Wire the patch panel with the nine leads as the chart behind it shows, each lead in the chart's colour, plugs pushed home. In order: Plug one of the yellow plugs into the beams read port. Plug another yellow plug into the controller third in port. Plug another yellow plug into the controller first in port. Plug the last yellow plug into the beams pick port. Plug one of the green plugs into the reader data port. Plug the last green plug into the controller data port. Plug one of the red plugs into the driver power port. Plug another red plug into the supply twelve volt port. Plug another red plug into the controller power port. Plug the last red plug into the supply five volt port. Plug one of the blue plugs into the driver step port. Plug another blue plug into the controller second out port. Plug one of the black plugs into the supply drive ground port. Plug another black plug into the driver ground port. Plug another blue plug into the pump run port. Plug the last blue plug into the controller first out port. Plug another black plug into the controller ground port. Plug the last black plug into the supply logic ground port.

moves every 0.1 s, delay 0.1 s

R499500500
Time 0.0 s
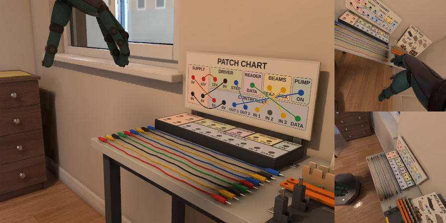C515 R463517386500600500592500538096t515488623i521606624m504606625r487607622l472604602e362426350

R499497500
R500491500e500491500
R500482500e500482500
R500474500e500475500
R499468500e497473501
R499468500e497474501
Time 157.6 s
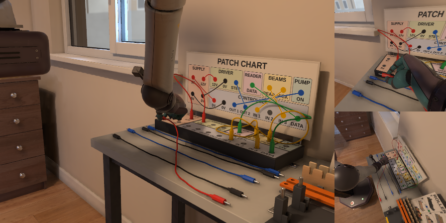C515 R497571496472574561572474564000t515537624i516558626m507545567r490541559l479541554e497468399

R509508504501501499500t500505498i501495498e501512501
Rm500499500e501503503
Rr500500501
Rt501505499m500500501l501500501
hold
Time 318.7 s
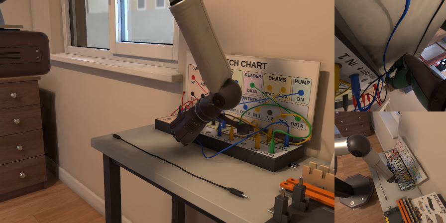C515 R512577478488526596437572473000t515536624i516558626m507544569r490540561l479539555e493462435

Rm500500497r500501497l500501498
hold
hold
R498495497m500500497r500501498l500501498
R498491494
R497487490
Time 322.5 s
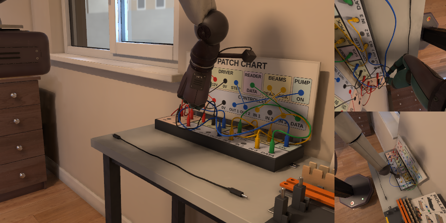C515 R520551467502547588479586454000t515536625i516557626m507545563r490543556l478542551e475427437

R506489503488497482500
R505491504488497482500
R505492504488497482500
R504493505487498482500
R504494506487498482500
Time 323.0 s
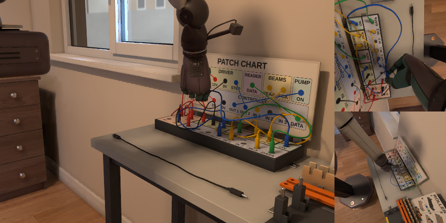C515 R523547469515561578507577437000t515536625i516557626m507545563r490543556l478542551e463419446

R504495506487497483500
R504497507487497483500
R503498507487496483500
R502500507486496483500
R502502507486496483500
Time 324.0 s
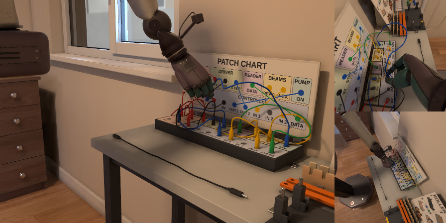C515 R527548475542573553545534417000t515536625i516557626m507545563r490543556l478542551e442429475

R501521509486494485500e460563546
R501530508487494486500
R501536507489495489500
R500536504493496492500
R500530501496498496500
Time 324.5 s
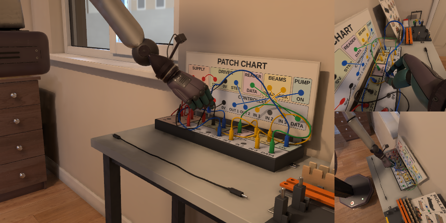C515 R528559478554573543557506418000t515536625i516557626m507545563r490543556l478542551e427456493

R500519499
R500509499
hold
hold
hold
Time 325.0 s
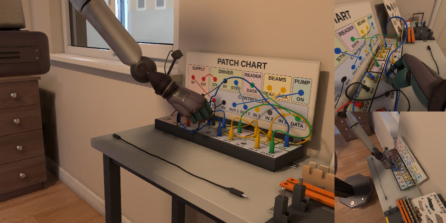C515 R529567479556572541559501419000t515536625i516557626m507545563r490543556l478542551e425467496

hold
hold
R500500498
hold
hold
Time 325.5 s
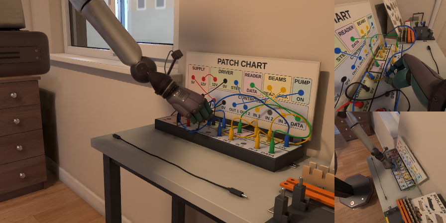C515 R529567479556572541559501419000t515536625i516557626m507545563r490543556l478542551e425467496

hold
hold
hold
hold
hold
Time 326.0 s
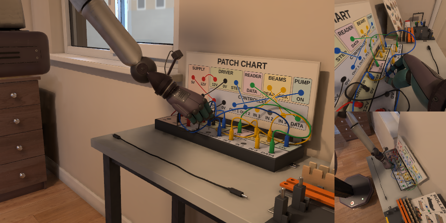C515 R529567479556572541559501419000t515536625i516557626m507545563r490543556l478542551e425467496

hold
R500502497501500501500
R500504496
R500504497501500502500
R500502498501500501500
R499502499
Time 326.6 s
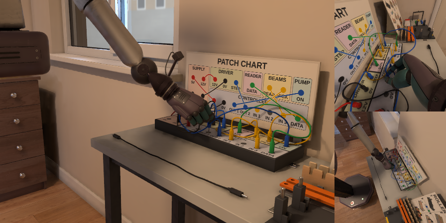C515 R529569479554573542558503419000t515536625i516557626m507545563r490543556l478542551e428466495

R499503499
R500503499
hold
hold
hold
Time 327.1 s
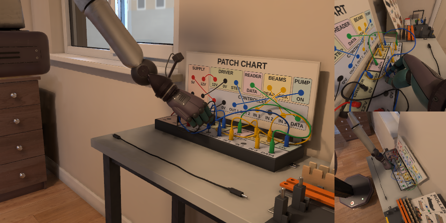C515 R529570479554573542559503419000t515536625i516557626m507545563r490543556l478542551e428466495

R499500499
R499501499t502521492i504479491m500500501r499500501l501499501
R498505500t504532485i506469484
R498508500t505535482i507467481
R498510500i507467481m500500499r500501499
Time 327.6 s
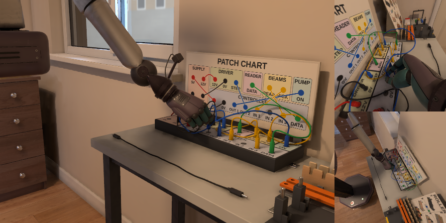C515 R528571479555573542558503419000t515537624i516556626m507545564r490542557l478541552e428467495

R498511500l500501499
R498510500
R498511501t504534483i507466481
hold
hold
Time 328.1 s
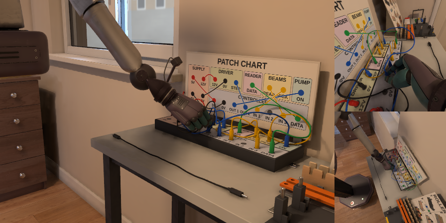C515 R528573479555572542558502419000t517538624i516556625m507545563r490543556l478542551e428470496

hold
hold
hold
R501502499t503533484i507467482
R502498498t501523490i504477489m500500502r500499502l501499502
R502496497t499506497i501494497m500499506r500498507l502497504
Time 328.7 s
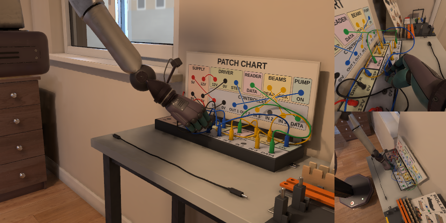C515 R528573479555572542558502419000t517537624i516556625m507545563r490543556l478542551e428470496

R500493497t499495500i499505500m500499506r500499506l501498505
R496485495t499494500i498506500r500499504
R491477492t500494500i499507500m500500502r500500502l500500502
R486472490502499502500t500497500i499506500m499500502r500500502l500500502
R481469490504499505500m499500502r500500502
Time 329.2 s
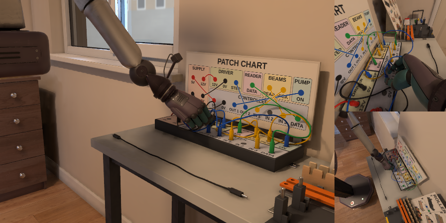C515 R526568477554573542559503419008t515530624i515563625m507544570r490541563l479540556e429461494

R476466490507498509500i500501500m500500502r500500502l500500502
R471463491510498513500t500501500i500498500m500500502
R467460493512497515500m500500502r500499501
R465459495513497517500m500500502r500499501l500499501
R464459496514497517500
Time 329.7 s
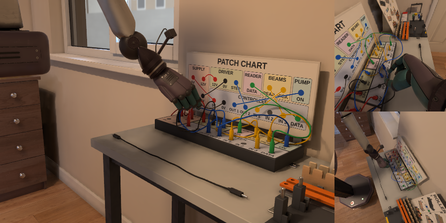C515 R514552474541575553559523422008t515531624i515563625m506544573r490541565l478540559e438427475

R465459496514497517500e512433418
R468459496513496517500e507442415
R473459497513496517500e499453418
R479460498512496516500e491464431
R485464499511497514500e486474446
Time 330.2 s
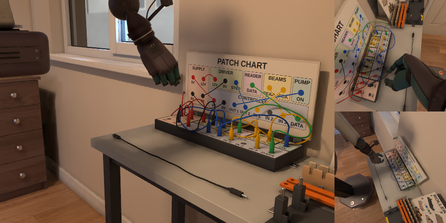C515 R500536473521571567553549431008t515531624i515563625m506544574r490540566l478539559e440406447

R492475499507498509500
R497487499
R499496500
R500499500501499501500
hold
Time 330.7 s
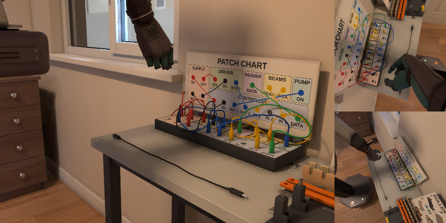C515 R496526473511566574548562438008t515531624i515563625m506544574r490540566l478539559e436399433

hold
hold
hold
R499501499500502501500
R497505498502506504500
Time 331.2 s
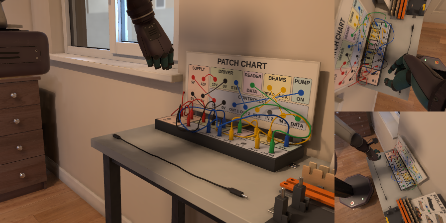C515 R496526473510566575548563438008t515531624i515563625m506544574r490540566l478539559e437399432

R494511496504512508500
R492517493506520512500
R488524492508527517500
R484530491510535522500
R480534490511542527500e529515507
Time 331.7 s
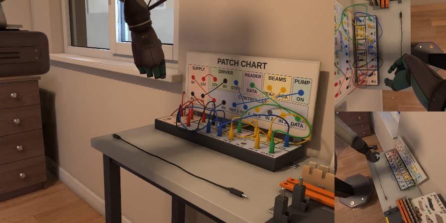C515 R493533472520562576518573435008t515531624i515563625m506544574r490540566l478539559e440401434

R476538490512549531500e532518507
R471540490512555534500e536521506
R466541492511561537500e539524505
R462540496510566540500e541527503
R459537499509569542500e543531500
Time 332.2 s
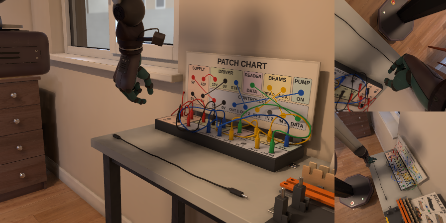C515 R480552467547569555429566477008t515531624i515563625m506544574r490540566l478539559e458411438

R458533504508572544500e543534496
R458529509507574546500e543536492
R461524515506574548500
R467518519506573549500
R474512523506571548500
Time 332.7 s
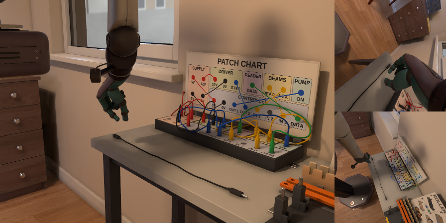C515 R462566470525596515433506574008t515531624i515563625m506544574r490540566l478539559e477427435

R481508524506568547500e534541480
R489505523506564545500e529540480
R496504521507559542500e526539480
R502503519507554539500e522536480
R506502515506548535500e517533481
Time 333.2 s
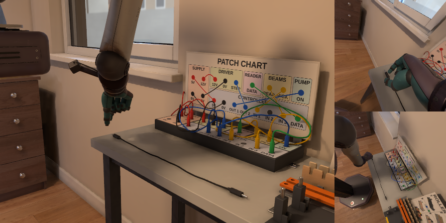C515 R455569480477595521521483596008t515531624i515563625m506544574r490540566l478539559e488441428

R508502511505541530500e513529483
R508502507505534524500e511524485
R508502504504527518500e508519489
R506501503503519512500e505513493
R503500501502511507500e503507496
